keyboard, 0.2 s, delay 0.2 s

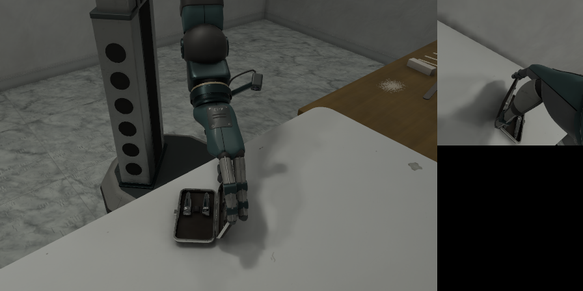R 30 403 405, 9 97 -24, 11 -25 -96, 96, tips 8 -5 124, 22 114 121, 5 122 117. Camera 451, 2 61 79, 100 -3 0

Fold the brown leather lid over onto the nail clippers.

> x2
